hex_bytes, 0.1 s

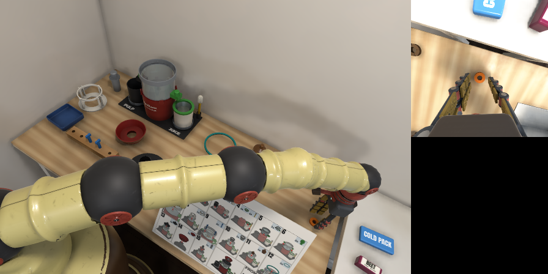R 479 859 356, -1 100 0, -21 0 -98, 46. Base. Camera 904, 7 78 63, 100 -9 0

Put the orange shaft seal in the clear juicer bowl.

80B80184B800800800A6E800800800
